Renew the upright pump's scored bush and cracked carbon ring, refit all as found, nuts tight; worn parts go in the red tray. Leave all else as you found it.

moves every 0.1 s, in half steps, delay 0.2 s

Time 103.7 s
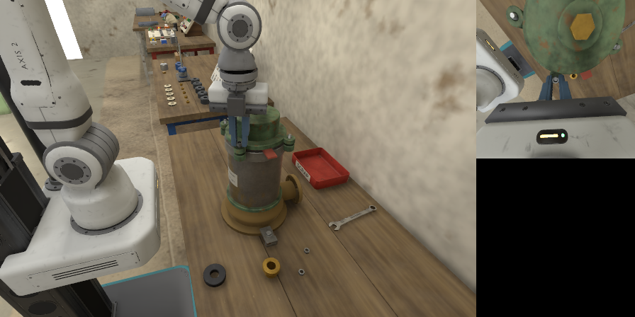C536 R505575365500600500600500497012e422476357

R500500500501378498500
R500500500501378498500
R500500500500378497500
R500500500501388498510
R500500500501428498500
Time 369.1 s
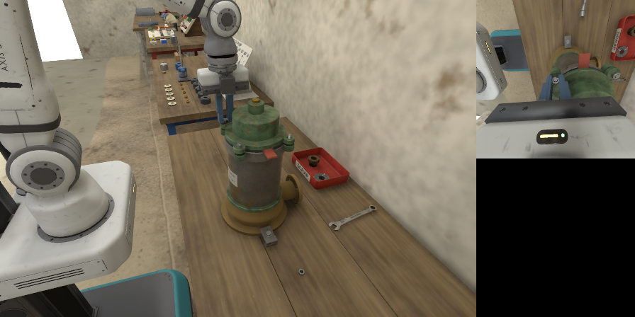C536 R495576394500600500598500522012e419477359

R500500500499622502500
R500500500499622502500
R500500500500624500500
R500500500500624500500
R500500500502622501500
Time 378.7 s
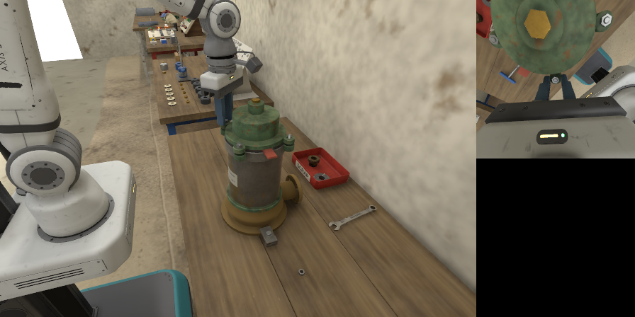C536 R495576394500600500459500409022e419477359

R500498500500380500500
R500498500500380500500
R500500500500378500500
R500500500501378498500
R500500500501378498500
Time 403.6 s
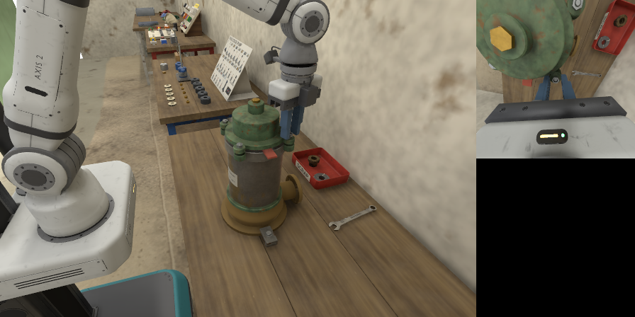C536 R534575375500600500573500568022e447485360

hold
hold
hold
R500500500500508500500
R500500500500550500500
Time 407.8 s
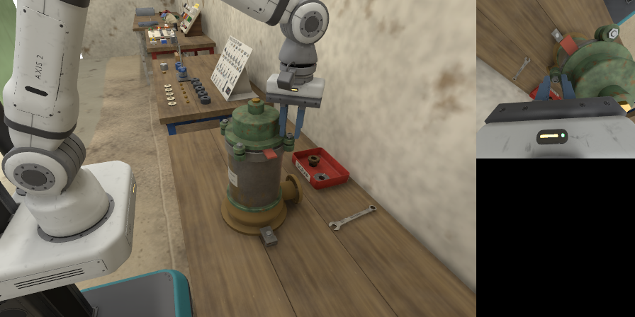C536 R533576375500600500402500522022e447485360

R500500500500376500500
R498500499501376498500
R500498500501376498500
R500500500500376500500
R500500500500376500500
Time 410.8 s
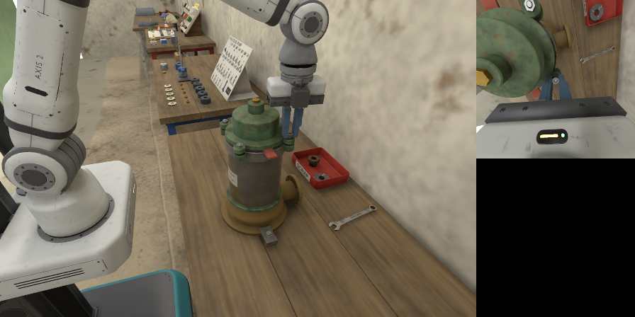C536 R534576375500600500600500500012e447485360

R498498499500624503500
R498498499500624503500
R498498499500626500500
R497498500499626502500
R497498500500624503500
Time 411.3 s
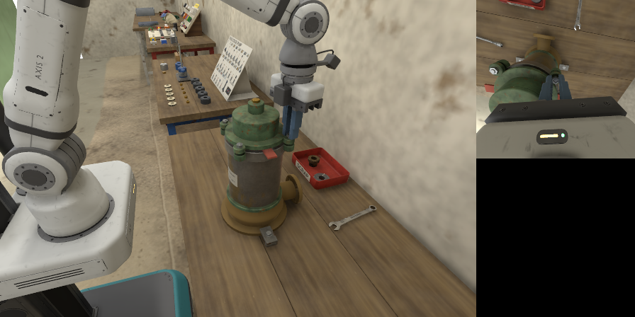C536 R534576375500600500543500410012e447485360

R497498500502624501500
R497498500500624500500
R497498500502624501500
R499498502502624501500
R499498502500624503500
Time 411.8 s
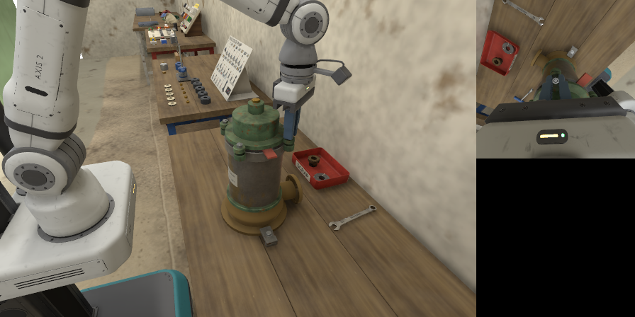C536 R534576374500600500437500422012e447485360

R499498502499624502500
R499498502500624500500
R499498502500624500500
R499500502500624500500
R499500502502624501500
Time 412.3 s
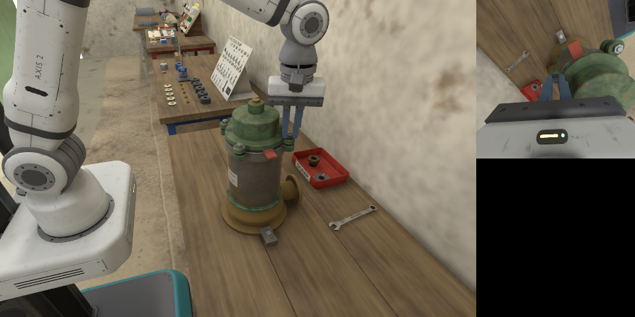C536 R534576374500600500403500522012e447485360

R499500502502616501510
R500498503500576500500
R500498500500530500500
R500500500
hold
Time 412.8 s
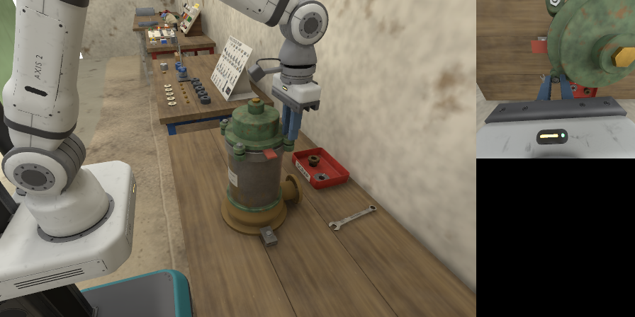C536 R533576375500600500465500594022e447485360

hold
hold
hold
R500500500500450500500
R500500500500400500500
R500498500500378500500
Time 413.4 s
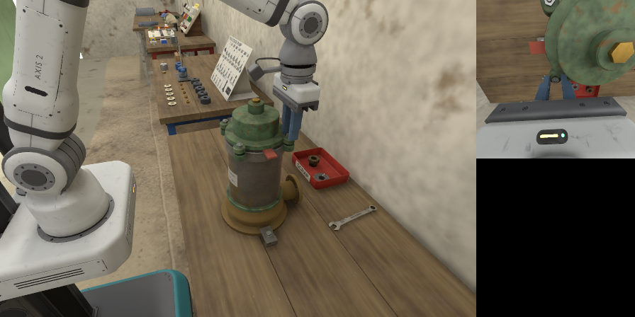C536 R533576375500600500467500594022e447485360

R500498500500376500500
R500500500501376498500
R500500500501376498500
R498498499501376498500
R498498499500376500500
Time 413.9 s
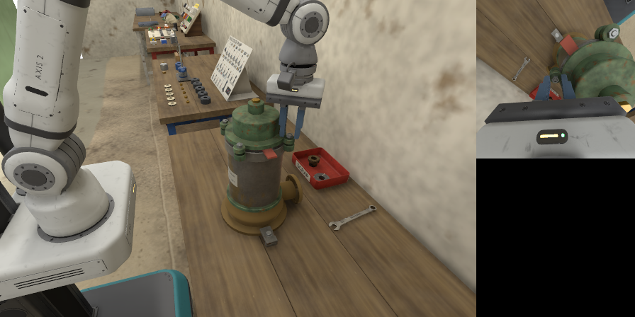C536 R534576375500600500402500522022e448485360

R500500500500376500500
R500502500500376500500
R500500500501376498500
R500498500501376498500
R500498500501376498500
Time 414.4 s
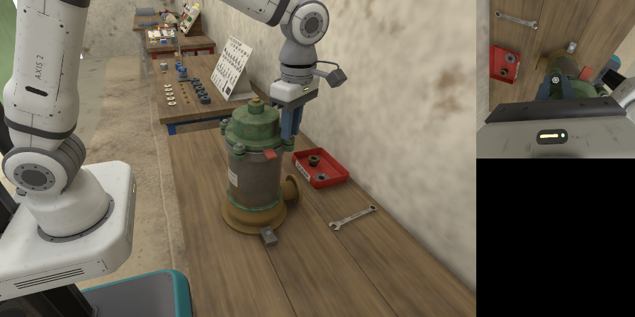C536 R533576375500600500438500422022e448485360

R500500500500376500500
R500500500498376499500
R500500500500376497500
R500500500501376498500
R498500499500376500500
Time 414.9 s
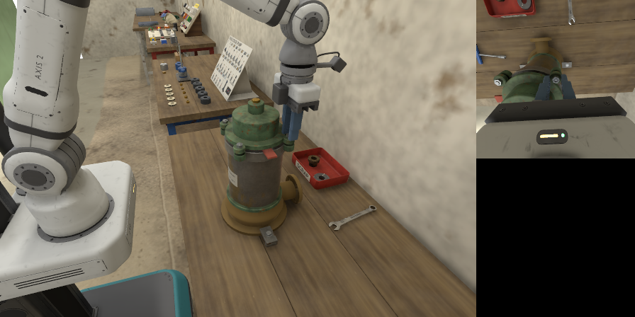C536 R534576375500600500543500410022e448485360

R500500500500376500500
R500500500500376500500
R500500500501376498500
R500500500501376498500
R500498500501376498500
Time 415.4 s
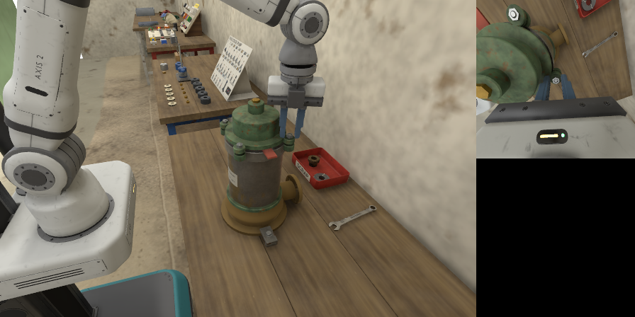C536 R533576375500600500600500499022e448485360

R500498500500384497478
R500500500498426499500
R498500499500472500500
R500500500
R500500500500508500500
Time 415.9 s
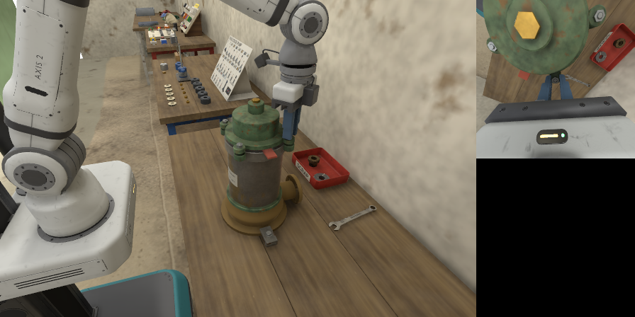C536 R533576375500600500556500583013e447485360

R500500500500550500500
R500500500500596500500
R500500500500618500500
R500500500499622502500
R500500500500624503500
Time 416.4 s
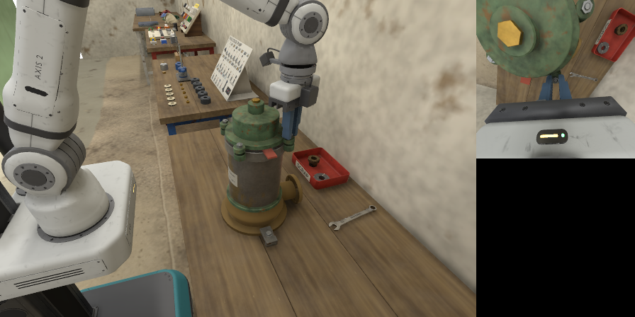C536 R533576375500600500580500561012e447485360

R500500500500624503500
R498500499500624500500
R498500499499624502500
R498500499499624502500
R498500499500624503500
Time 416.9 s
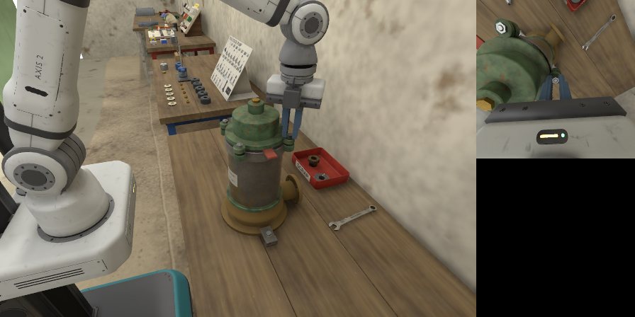C536 R534576375500600500590500456012e447485360

R498500499502624501500
R497500500499624502500
R497500500499624502500
R497500500500624503500
R499500502502624501500
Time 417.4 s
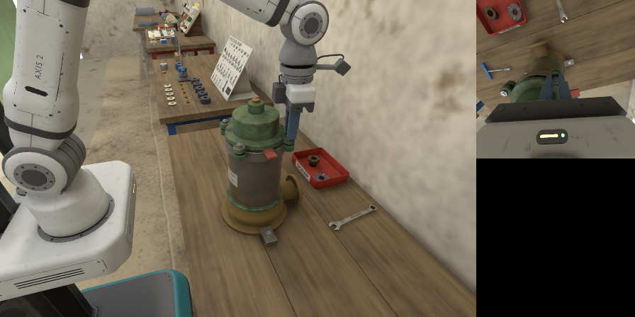C536 R534576375500600500499500400012e447485360

R499500502502624501500
R499500502500624500500
R499500502500624500500
R499500502502624501500
R499500502500624503500
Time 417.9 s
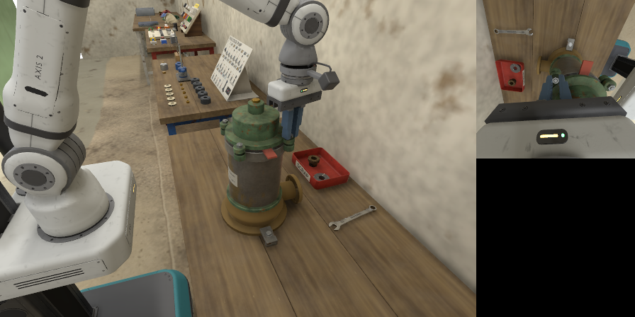C536 R534576374500600500410500457012e448485360

R499500502500624503500
R499500502499624502500
R499500502500624500500
R499500502500616500510
R499500502500576500500
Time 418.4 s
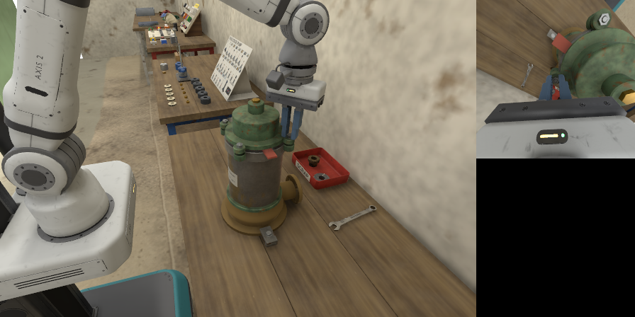C536 R533576374500600500422500562012e448485360

hold
hold
R500500500500500500500
hold
hold
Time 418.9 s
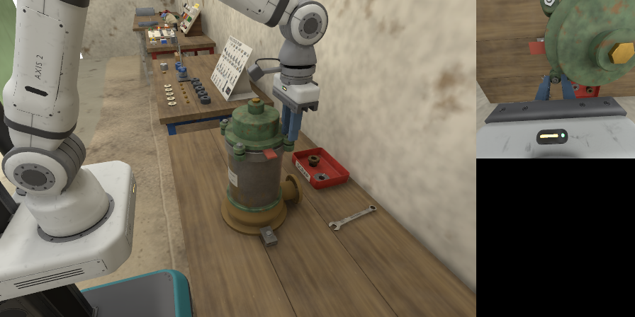C536 R533576375500600500467500594022e447485360

R501498498500452500500
R501498498500402500500
R500500500500380500500
R500500500501380498500
R500500500501378498500
R500498500501378498500
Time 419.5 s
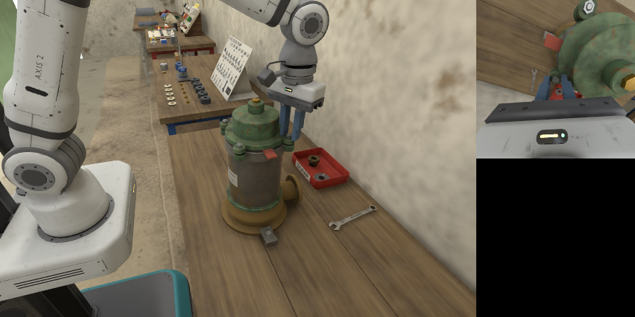C536 R534576375500600500422500563022e448485360

R500500500500378500500
R500500500500380500500
R500500500500380500500
R500498500501378498500
R500498500501378498500
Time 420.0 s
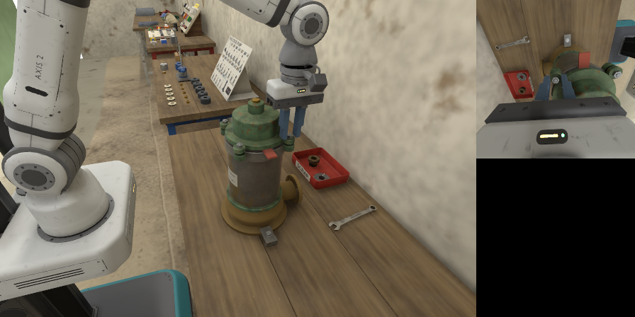C536 R534576375500600500408500460022e448485360

R498500499500378500500
R498500499498378499500
R500500500501380498500
R500498500501380498500
R501500498500378500500
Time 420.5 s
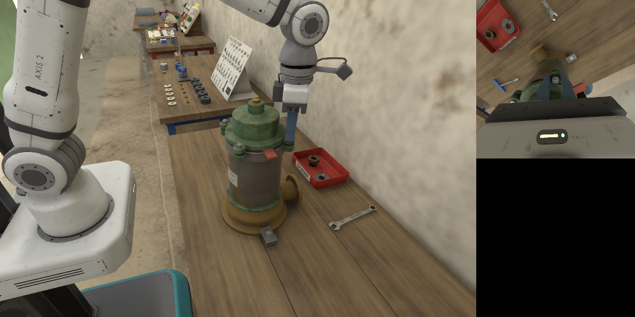C536 R533576375500600500494500400022e448485360

R500500500498378499500
R500500500500380500500
R500498500501380498500
R500500500501378498500
R500500500501378498500
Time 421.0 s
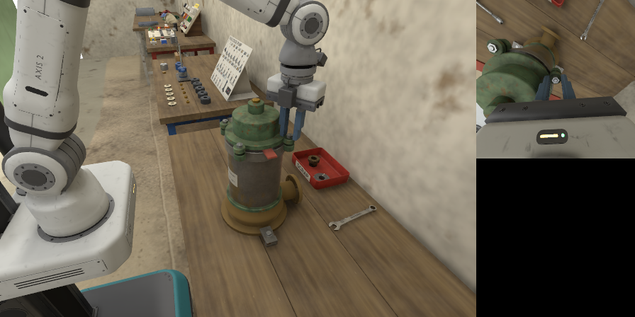C536 R534576375500600500586500448022e448485360

R500500500500378500500
R500500500498378499500
R500500500500386497478
R498498499501428498500
hold
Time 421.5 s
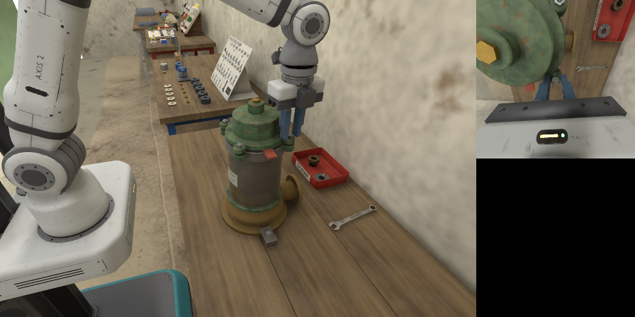C536 R534576374500600500585500553022e448485360

R500500500500496500500
R500500500500508500500
R500500500500546500500
R500500500499590502500
R500500500499612502500
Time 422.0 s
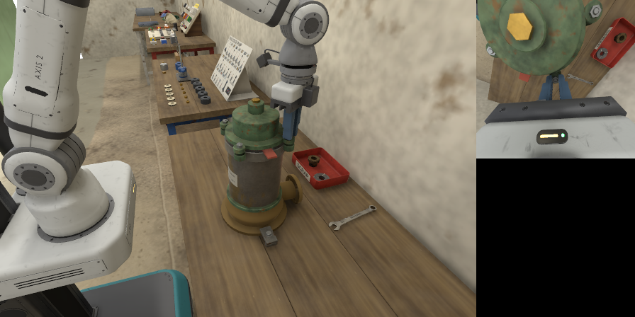C536 R534576374500600500565500576012e448485360

R500500500499616502500
R500500500500618500500
R500500500500618500500
R500500500500616503500
R500500500500616503500
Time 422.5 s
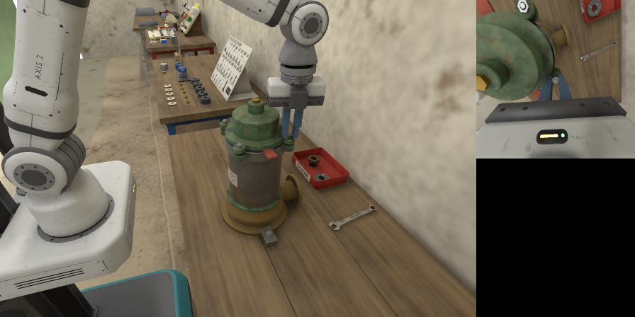C536 R534576374500600500600500492012e448485360

R500500500500618500500
R500500500500618500500
R500500500500618500500
R500500500499616502500
R500500500500616503500
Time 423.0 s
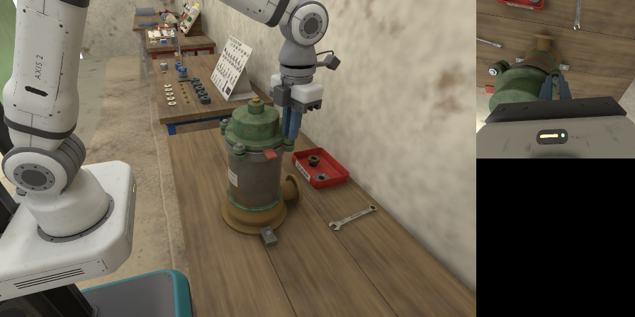C536 R534576374500600500542500409012e448485360

R500500500502618501500
R500500500500618500500
R500500500500616500500
R500500500499616502500
R500500500499618502500
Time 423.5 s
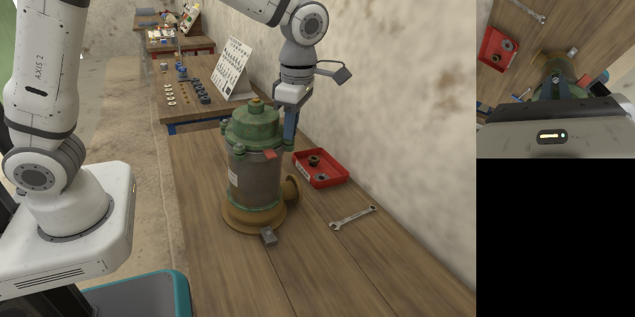C536 R534576375500600500442500419012e448485360

R500500500500618500500
R500500500500618500500
R500500500500616500500
R500500500499616502500
R500500500499618502500
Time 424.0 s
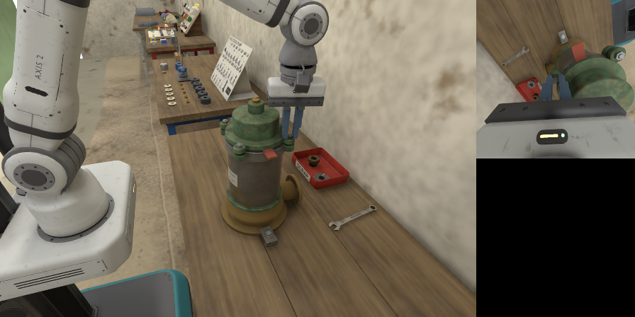C536 R534576375500600500401500511012e448485360

R500500500500610500500
R500500500500570500500
R500500500500530500510
hold
hold
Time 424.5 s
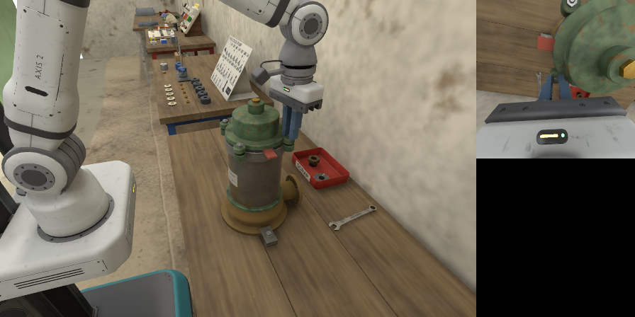C536 R534576375500600500448500585012e448485360

hold
hold
hold
R500480500500492500500
R506464499500480500500
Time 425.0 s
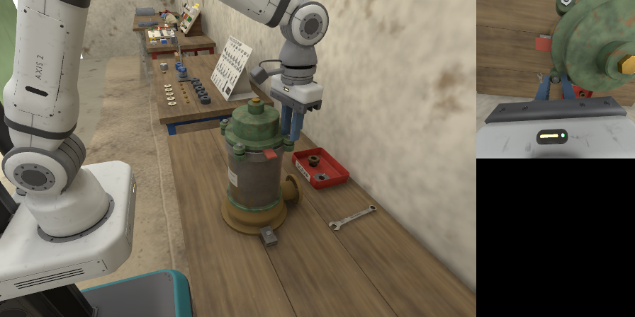C536 R534576375500600500451500587022e448485360

R524462498500456500500
R548478497500430500503
R571500496500408500500
R579520495500396500500
R581536496501390498500
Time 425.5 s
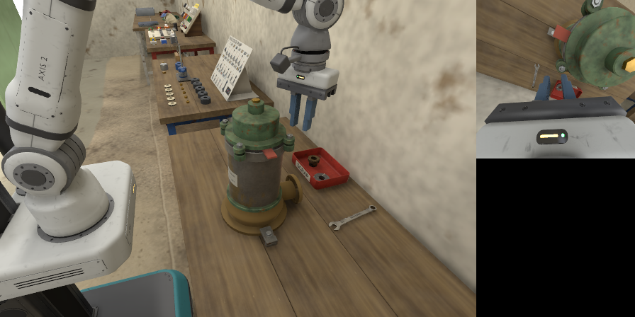C536 R540570374500600500422500562022e450487360

R578544497501388498500
R574548496501388498500
R569552495501388498500
R566558496501388498503
R562562495500388497500
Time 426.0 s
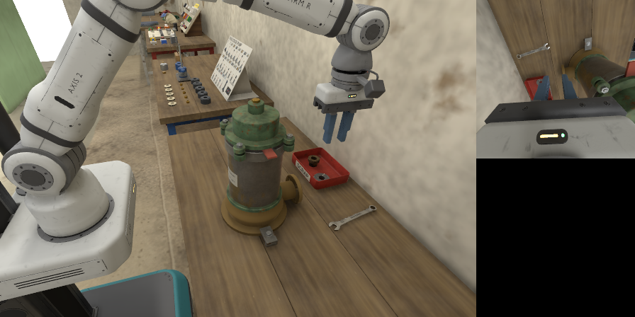C536 R561580373500600500405500468025e469499361

R556568495500388497500
R551572496500388497500
R544576498501390498500
R534578498500392500500
R521572499498404499500
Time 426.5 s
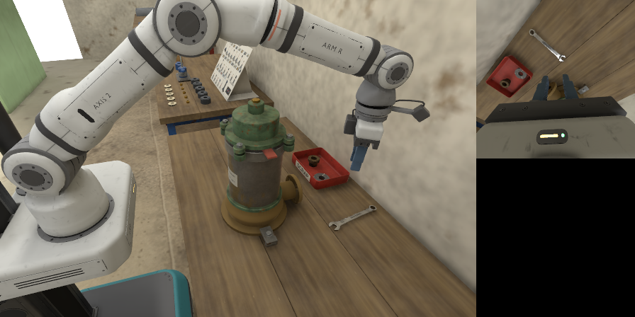C536 R576598372500600500477500403028e485515361

R511562499500424497503
R503548500501456498500
R500540500
R500534500
R499530502
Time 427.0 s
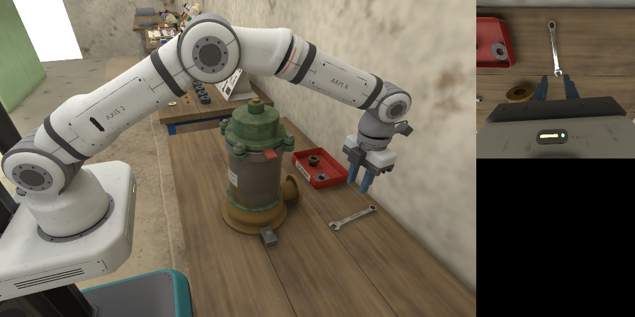C536 R580614372500600500540500409031e492526362

R500516500
R500504500
hold
hold
hold
hold
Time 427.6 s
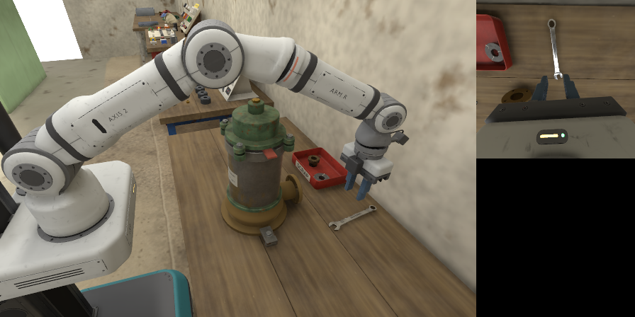C536 R580619372500600500540500408031e494528362

hold
R506518502500498500497
R515540504
R519564505500498500500
R518574503500498500500
R510576503500496500500
R508570503
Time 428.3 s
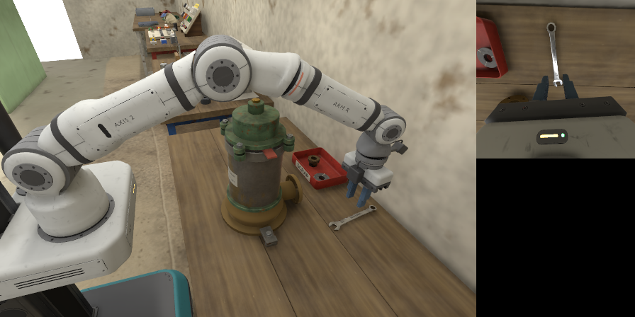C536 R583629373500600500542500409028e497534363

R502554501
R500538500
R500528500
R500522500
R500514500
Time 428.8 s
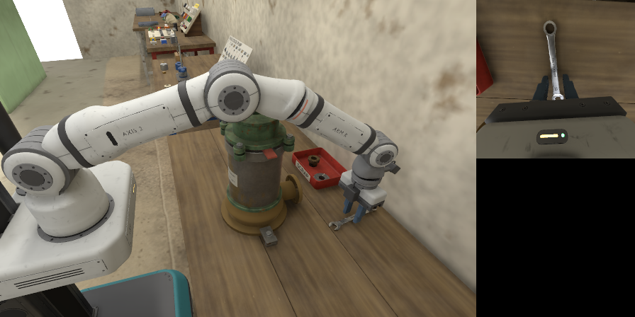C536 R584644373500600500543500410028e501545363

hold
hold
R498498499500498500472
hold
hold
